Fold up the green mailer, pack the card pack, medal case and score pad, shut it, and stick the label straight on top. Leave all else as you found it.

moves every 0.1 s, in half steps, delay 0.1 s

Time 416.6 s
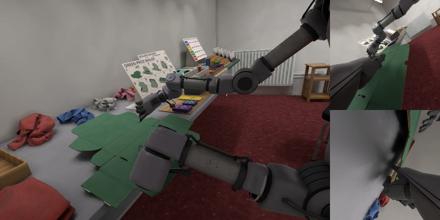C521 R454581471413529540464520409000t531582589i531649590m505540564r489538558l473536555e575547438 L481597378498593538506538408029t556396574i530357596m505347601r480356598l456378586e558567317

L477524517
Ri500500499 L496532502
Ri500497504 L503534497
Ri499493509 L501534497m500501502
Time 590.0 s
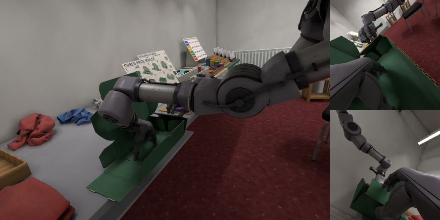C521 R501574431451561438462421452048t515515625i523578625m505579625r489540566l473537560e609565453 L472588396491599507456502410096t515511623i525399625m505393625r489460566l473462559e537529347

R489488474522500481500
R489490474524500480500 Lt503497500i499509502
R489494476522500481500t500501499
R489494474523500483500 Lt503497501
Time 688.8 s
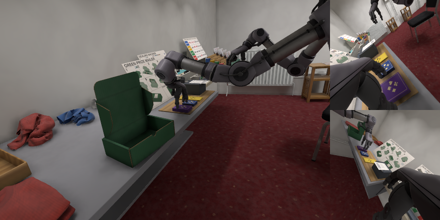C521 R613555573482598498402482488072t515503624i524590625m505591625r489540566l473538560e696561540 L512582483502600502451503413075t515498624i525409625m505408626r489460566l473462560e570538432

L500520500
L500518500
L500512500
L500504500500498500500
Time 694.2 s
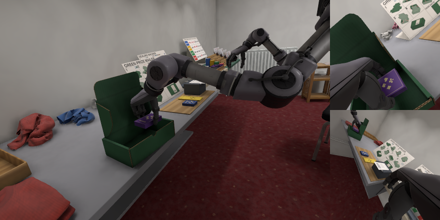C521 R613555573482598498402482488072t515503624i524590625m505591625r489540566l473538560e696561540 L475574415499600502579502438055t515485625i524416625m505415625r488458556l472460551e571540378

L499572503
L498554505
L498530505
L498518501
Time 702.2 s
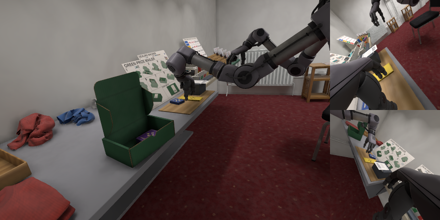C521 R613555573482598498402482488072t515503624i524590625m505591625r489540566l473538560e696561540 L525576499501600502451503413071t515496624i524410625m505410625r489460566l473463559e579543441

L486498513500470500500t500506500i501494500m500495500
L485500515499464498500t500508500i501492500m500492500
L487500515500464500500
L484500514500462500500
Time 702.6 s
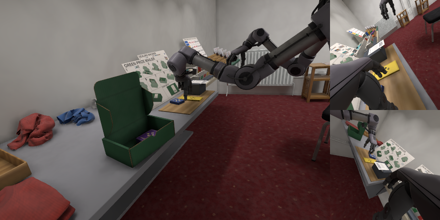C521 R613555573482598498402482488072t515503624i524590625m505591625r489540566l473538560e696561540 L522575503501600502476503403087t515504624i525402625m505402625r489460566l473463559e580545441

L485500515500462500500
L485498515500464500500
L485500515501464502500
L486500513501464502500
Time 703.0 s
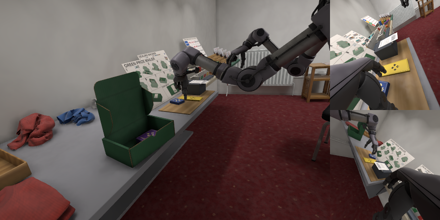C521 R613555573482598498402482488072t515503624i524590625m505591625r489540566l473538560e696561540 L518575506500600503503503400088t515505624i525402625m505402625r489460566l473463559e583547442

L487500515500464500500
L485498515500464500500
L485498515498464501500
L485500515498462501500
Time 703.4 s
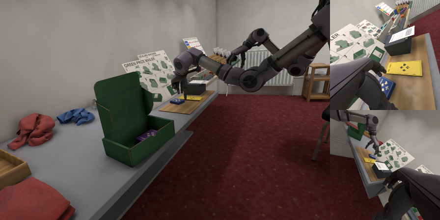C521 R613555573482598498402482488072t515503624i524590625m505591625r489540566l473538560e696561540 L515575509500600502529502404088t515505624i525402625m505402625r489460566l473463559e587548445

L484500514500464500500
L484500514501464502500
L484498514501464502500
L485500515500464500500
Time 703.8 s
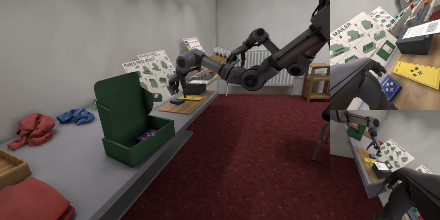C521 R613555573482598498402482488072t515503624i524590625m505591625r489540566l473538560e696561540 L512575511499600503551503414088t515505624i525402625m505402625r489460566l473463559e590548449

L485498515498462501500
L485498515499462503500
L487498515501466502500
L493500510500480500500
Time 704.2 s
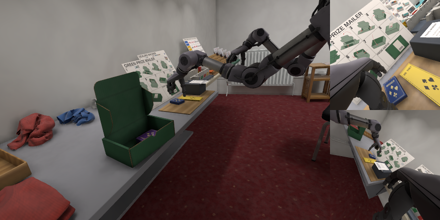C521 R613555573482598498402482488072t515503624i524590625m505591625r489540566l473538560e696561540 L509574515499600502573503432088t515505624i525402625m505402625r489460566l473463559e592546454

L497500503
hold
hold
L501532502500508500500
L500558504500514500500t500495501i500502501m500502500
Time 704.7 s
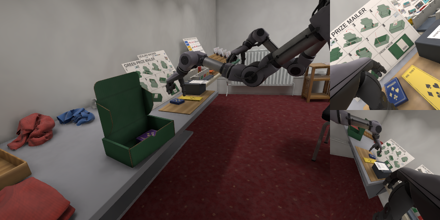C521 R613555573482598498402482488072t515503624i524590625m505591625r489540566l473538560e696561540 L509575515498600502574503432088t515505624i525402625m505402625r489460566l473463559e592545454

L499556503t500499500i500501500m500501500
L501534502t500496501i500502500m500502500
L501522502t500493501i500503500m500503500r500500498l500499498
L501520502t500502500i500499500m500499500r500500501l500500501
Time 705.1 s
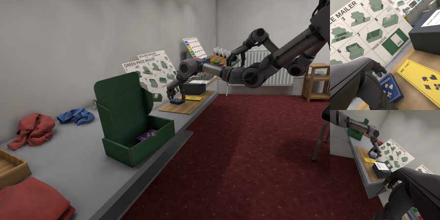C521 R613555573482598498402482488072t515503624i524590625m505591625r489540566l473538560e696561540 L509585516499600502570502428081t515500625i525404626m505404625r489460565l473462559e592546453

L500512500t500504499m500499500r500500501l500500501
Lm500498500
Lt500504499
Lt500503499
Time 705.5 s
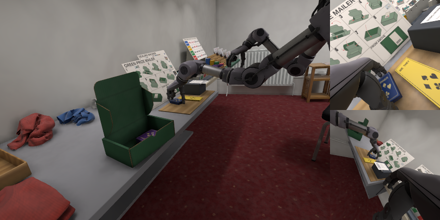C521 R613555573482598498402482488072t515503624i524590625m505591625r489540566l473538560e696561540 L508586516499600502570502428085t515503625i525403626m505403625r489460566l473462560e592546453

Lt500501500m500502500
Lt500496500i500504500m500505500
Lt500495500
Lm500505500
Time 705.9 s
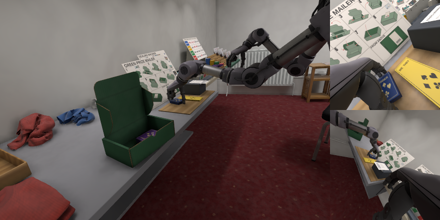C521 R613555573482598498402482488072t515503624i524590625m505591625r489540566l473538560e696561540 L508586516499600502570502428082t515503624i525406626m505407625r489460566l473462560e592546453

Lt500494500i500503500m500505500
L500504500t500493501i500503500m500505500
Li500503500m500505500
Lt500493501i500503500m500505500
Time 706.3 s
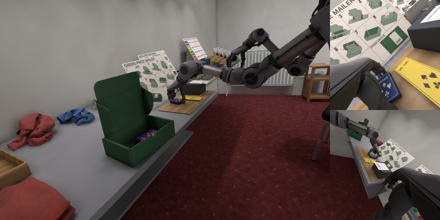C521 R613555573482598498402482488072t515503624i524590625m505591625r489540566l473538560e696561540 L508586516499600502570502428075t515501624i524409626m505412625r489460566l473462560e592546453

Lt500494500i500503500m500505500
Li500503500m500505500
Li500503500m500505500
Lt500498501i500503500m500505500
Li500503500m500500499
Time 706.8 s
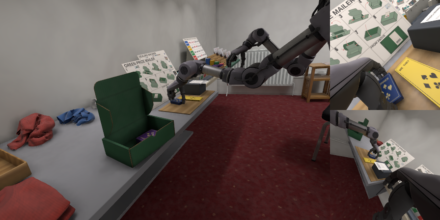C521 R613555573482598498402482488072t515503624i524590625m505591625r489540566l473538560e696561540 L508586516499600502570502428069t515500624i524414626m505417626r489460566l473462560e592546453

Li500504500m500499500
Lt501500500
Lt500501500i500504500
Lt500498500i500501500m500502500
Lt500492501i500502500m500504500r500500498l500500498
Lt500486501i500504500m500506499r500500497
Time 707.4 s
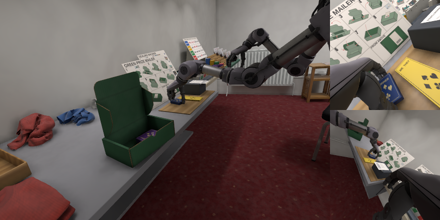C521 R613555573482598498402482488072t515503624i524590625m505591625r489540566l473538560e696561540 L508586516499600502570502428068t515500625i524417626m505417626r489460566l473462559e592546453

Li500505500l500500497
Lt500486500i500506499m500506498r500500497
Lm500506499r500500497l500500498
Ll500500498
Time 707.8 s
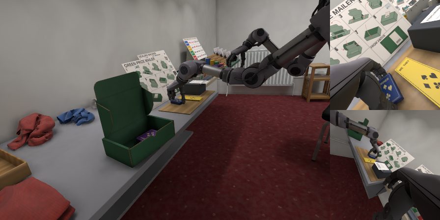C521 R613555573482598498402482488072t515503624i524590625m505591625r489540566l473538560e696561540 L508586516499600502570502428066t515499625i524418625m505418625r489460562l473462556e592546453

Lr500500497l500500498
Ll500500498
hold
L502504499r500499497l500499498
L502498499
L502490499
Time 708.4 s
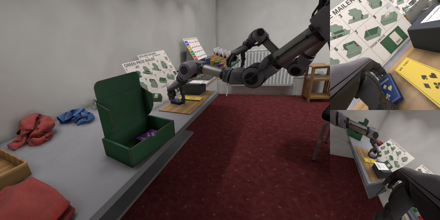C521 R613555573482598498402482488072t515503624i524590625m505591625r489540566l473538560e696561540 L508586516499600502570502428066t515499624i524418625m505418625r488459557l473462553e592546453

L500478500t501486501r500499499l500499499
L500474500
L498480501
Lr500499500l500499499
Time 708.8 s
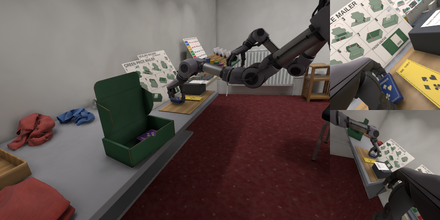C521 R613555573482598498402482488072t515503624i524590625m505591625r489540566l473538560e696561540 L509582515499600502570502428066t514498625i524417625m505418625r488458556l472461552e592546453

hold
hold
L505462478500506500500
L512428453500512500500
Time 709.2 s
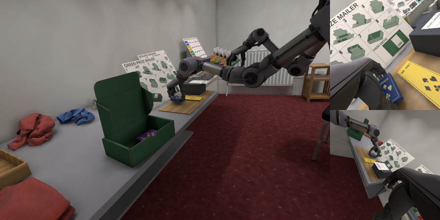C521 R613555573482598498402482488072t515503624i524590625m505591625r489540566l473538560e696561540 L509577513499600502568503426066t514498625i524417625m505418625r488457556l472460551e592547452

L510418434500516500500
L507436427499516498500
L499460415499514498500
L493486402500514500500
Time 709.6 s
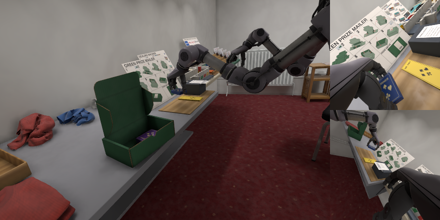C521 R613555573482598498402482488072t515503624i524590625m505591625r489540566l473538560e696561540 L511566499498600502561503421065t514498625i524417625m505418625r488457556l472460551e589551443

L490498390499516498500
L490500389499516498500
L488498389499514498500
L489498391499514498500
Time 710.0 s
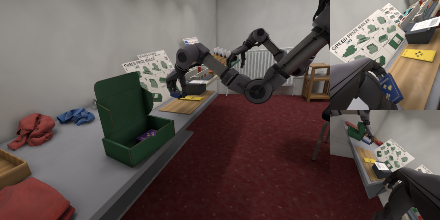C521 R613555573482598498402482488072t515503624i524590625m505591625r489540566l473538560e696561540 L508565474499600502551502414065t514498625i524417625m505418625r488457556l472460551e583556421

L489498391500516500500
L489500391500516500500
L489500393501514497500
L489498393501514497500
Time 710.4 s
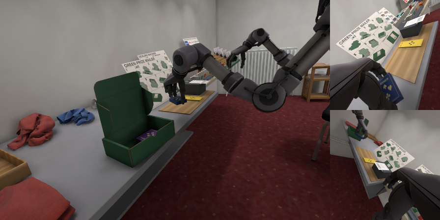C521 R613555573482598498402482488072t515503624i524590625m505591625r489540566l473538560e696561540 L506565454499600502542502409065t514498625i524417625m505418625r488457556l472460551e578552393

L489498391500514500500
L489500391500512500500
L481500399502504499500t502487500
L472500414502494499500
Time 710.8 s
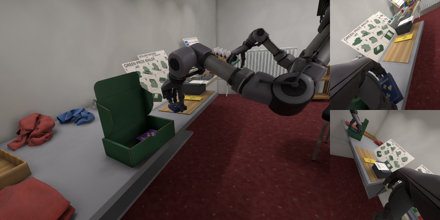C521 R613555573482598498402482488072t515503624i524590625m505591625r489540566l473538560e696561540 L504565432499600502535502406066t515498625i524417625m505418625r488457556l472460551e577538365

L461500428500480500500
L454500435500468500500
L451500439500462500500
L449502440500462500500
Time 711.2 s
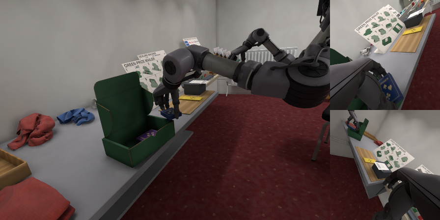C521 R613555573482598498402482488072t515503624i524590625m505591625r489540566l473538560e696561540 L495565417499600502553503415066t516498625i524417625m505418625r488457556l472460551e577530356

L442504443500466500500
L432504447498470501500
L418504454498474501500
L405506459498478501500t500487500
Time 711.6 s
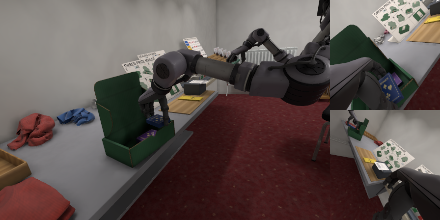C521 R613555573482598498402482488072t515503624i524590625m505591625r489540566l473538560e696561540 L480566405499600502571502429066t516498625i524417625m505418625r488457556l472460551e573531362

L400508464498480501500
L406512467498482501500
L440534483498488501500
L476558500
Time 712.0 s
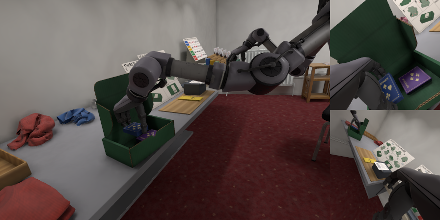C521 R613555573482598498402482488072t515503624i524590625m505591625r489540566l473538560e696561540 L462570399499600503579502439066t515498624i524417625m505418625r488457556l472460551e561527383

L496574506
L497574508
L495550504
L495530502
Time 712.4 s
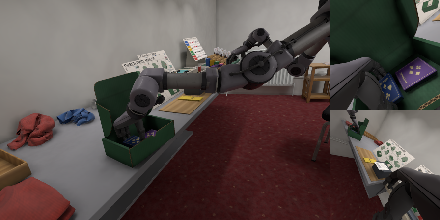C521 R613555573482598498402482488072t515503624i524590625m505591625r489540566l473538560e696561540 L462584400499600502579502439066t515498624i524417625m505418625r488457556l472460551e560527390

L498518501
L501516502
L500512500
L500504500
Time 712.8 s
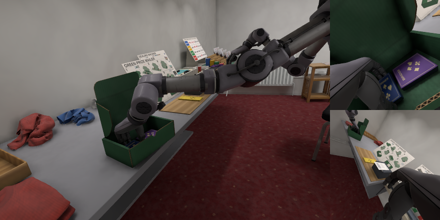C521 R613555573482598498402482488072t515503624i524590625m505591625r489540566l473538560e696561540 L462587400499600502579502439066t515498624i524417625m505418625r488457556l472460551e559526392

hold
hold
Lt499490500i500504500m500505499
Lt500497500i500502500m500502500
Lt500501500i500499500m500499500
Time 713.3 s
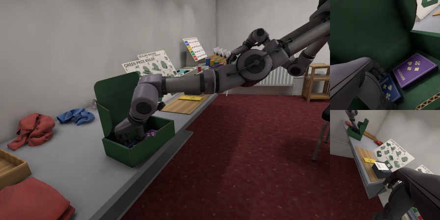C521 R613555573482598498402482488072t515503624i524590625m505591625r489540566l473538560e696561540 L462587400499600501579502439066t515498624i524417625m505418625r488457556l472460551e559527392

hold
Lt500501500i500499500m500499500
Li500499500m500499500
Lt500503500i500497500m500497500
Lt500505500i501493500m500492500r500501503l500501502
Lt500505500i501492500m500491500r500501505l500501504
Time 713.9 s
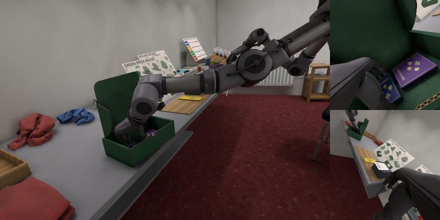C521 R613555573482598498402482488072t515503624i524590625m505591625r489540566l473538560e696561540 L462587400499600502579502439074t515502624i524413625m505413625r488457557l472460551e559527392

Lr500501505l500501504
Lt501500500i500498500m500495500r500501505l500501505
Lt500497500m500497500r500502506l500502505
Lt500494500m500499500
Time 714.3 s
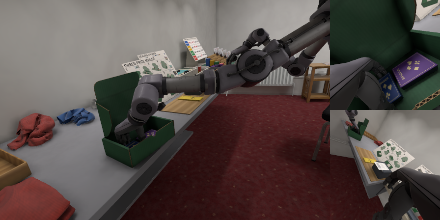C521 R613555573482598498402482488072t515503624i524590625m505591625r489540566l473538560e696561540 L462587400499600502579502439083t515505624i525407625m505407625r489459563l473462557e559527392

L500494500t500493501i500503500m500503500r500501502
L498488501t500487502i500506501m500507500r500500497l500500498
L500476500t500499500i500499500m500499500r500499500l500500501
L500462500m500497500r500500501l500500501
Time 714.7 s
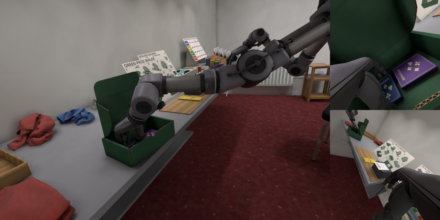C521 R613555573482598498402482488072t515503624i524590625m505591625r489540566l473538560e696561540 L462585400499600502579502439069t515495625i524411626m505411625r489460564l473463558e560527390

L505434496
L511414495i500499500m500499500
L536424506500506500500
L566452521500514500500
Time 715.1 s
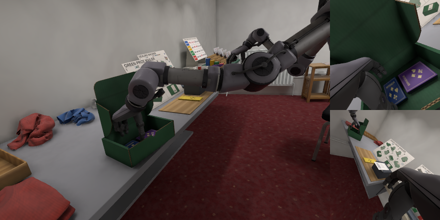C521 R613555573482598498402482488072t515503624i524590625m505591625r489540566l473538560e696561540 L464569400498600501578502438077t515499624i525407625m505407625r489460566l473463560e564530380

L591480532502518499500
L599492539502520499500
L595494545501524497500
L586494551503528497500
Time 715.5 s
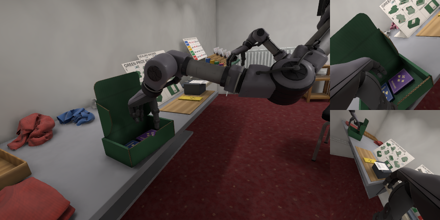C521 R613555573482598498402482488072t515503624i524590625m505591625r489540566l473538560e696561540 L481566406497600501570502429077t515499624i525407625m505407625r489460566l473463560e575531360

L571496556504532498500
L557500558502536499500
L551500560501538497500
L548498564501538497500
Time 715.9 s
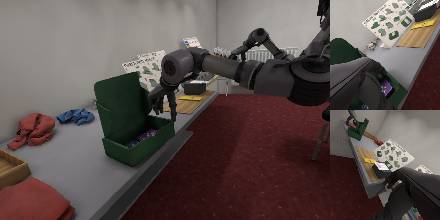C521 R613555573482598498402482488072t515503624i524590625m505591625r489540566l473538560e696561540 L496566418498600501551502414077t515499624i525407625m505407625r489460566l473463560e577531357

L546498569502536499500
L546500578502534499500
L540502589502528499500
L533504599500524500500
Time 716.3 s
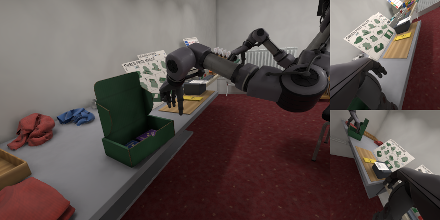C521 R613555573483598498402482488072t515503624i524590625m505591625r489540566l473538560e696561540 L506565433499600502528502404077t515499624i525407625m505407625r489460566l473463560e576541369

L531504604500524500500
L534506605499524498500
L534506605499522498500
L534504605500522500500
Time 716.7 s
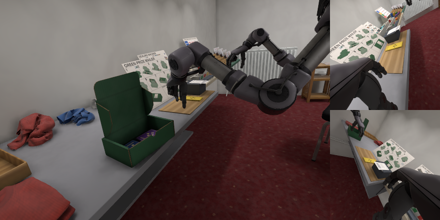C521 R613555573483598498402482488072t515503624i524590625m505591625r489540566l473538560e696561540 L513567458500600502509502400077t515499624i525407625m505407625r489460566l473463560e576551395

L532504602500522500500
L533504603500522500500
L533504603500522500500
L534504605500524500500
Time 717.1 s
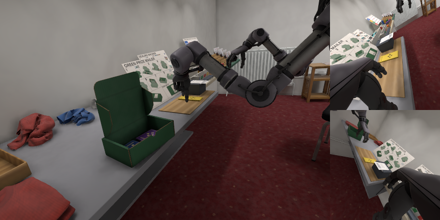C521 R613555573483598498402482488072t515503624i524590625m505591625r489540566l473538560e696561540 L519567477501600503495503400077t515499624i525407625m505407625r489460566l473463560e580553420

L533504603500524500500
L533504603501522502500
L533504603501522502500
L532506602500522500500
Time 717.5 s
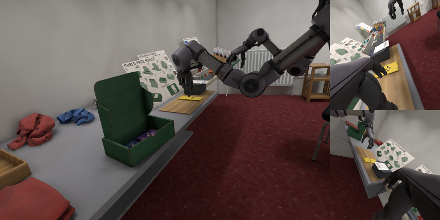C521 R613555573483598498402482488072t515503624i524590625m505591625r489540566l473538560e696561540 L526569499501600502478503402077t515499624i525407625m505407625r489460566l473463560e584548441

L528510597500524500500
L523516591501526502500
L511528574501530502500
L501534552500532500500
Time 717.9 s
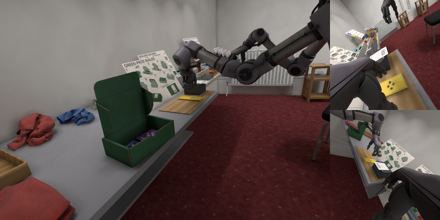C521 R613555573483598498402482488072t515503624i524590625m505591625r489540566l473538560e696561540 L532571519502600502460503408077t515499624i525407625m505407625r489460566l473463560e584536455

L497526528500522500500
L497508508501508502500
hold
L501502497
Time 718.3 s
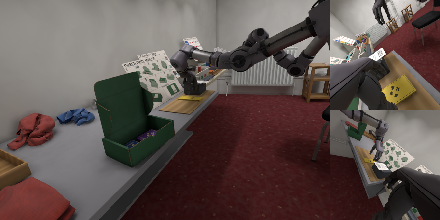C521 R613555573482598498402482488072t515503624i524590625m505591625r489540566l473538560e696561540 L531575524501600502449502414077t515499624i525407625m505407625r489460566l473463560e581529459

L500502500
hold
hold
L500500500
